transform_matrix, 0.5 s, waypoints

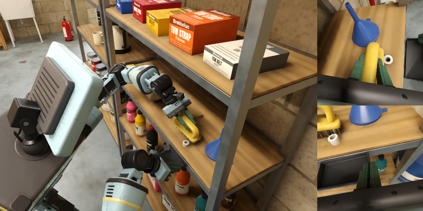R 533 213 -3, 57 54 -62, 70 -71 3, 3. L 547 383 82, 67 -21 -71, -64 -64 -41, 26. Camera 628 -354 703, -23 78 -58, 96 29 0
right matrix: 0.421 0.703 0.573 0.533 0.453 -0.710 0.539 0.213 0.786 0.033 -0.618 -0.003; gripper: 0.003
left matrix: 0.374 -0.644 0.667 0.547 -0.736 -0.644 -0.209 0.383 0.564 -0.413 -0.715 0.082; gripper: 0.026

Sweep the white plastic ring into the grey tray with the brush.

right matrix: 0.423 0.703 0.571 0.533 0.448 -0.710 0.543 0.212 0.788 0.027 -0.615 -0.002; gripper: 0.000
left matrix: 0.374 -0.647 0.665 0.503 -0.736 -0.643 -0.211 0.323 0.564 -0.410 -0.717 0.081; gripper: 0.000
